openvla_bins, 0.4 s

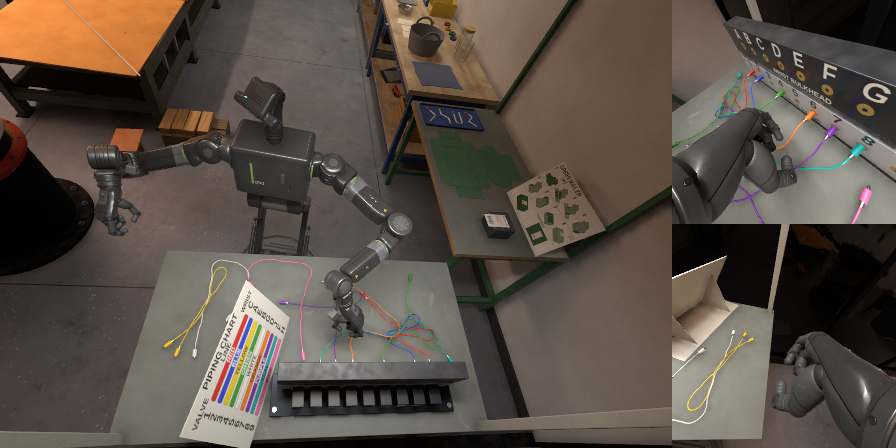R -643 11 970, 20 63 75, -27 77 -58, 14, tips 18 26 106, 17 68 108, 6 44 74, -10 40 66, -22 40 59. L 28 384 1082, -36 73 58, -90 -43 -2, 14, tips 17 -27 106, 17 -68 108, 6 -43 74, -10 -40 66, -22 -39 60. Base. Camera 2057, 15 -56 -81

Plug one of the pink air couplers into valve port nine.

128 128 128 128 128 128 39 128 128 128 128 128 128 128 128 128 128 128 128 128 128 128 128 128 128 128 128 128 37 128 128 128 128 128 128 128 128 128 128 128 128 128 128 128 130 84 124
